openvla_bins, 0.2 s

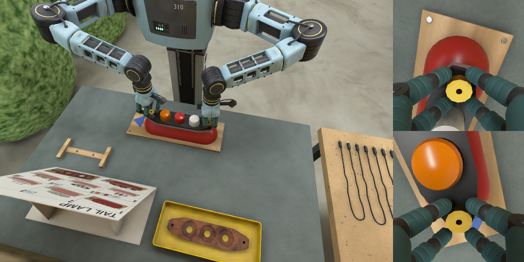R -189 -82 811, -1 53 85, -50 73 -46, 13, tips 18 -14 131, 19 15 131, -19 15 131, -19 -15 131. L 49 -36 787, -2 53 85, 4 85 -53, 13, tips 19 15 131, 19 -15 131, -19 -14 131, -19 15 131. Base. Camera 1570, 1 -53 -85

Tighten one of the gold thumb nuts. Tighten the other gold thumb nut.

128 128 128 129 80 52 31 128 128 128 128 128 128 128 128 128 128 128 128 128 128 128 129 80 52 30 128 128 128 128 128 128 128 128 128 128 128 128 128 128 128
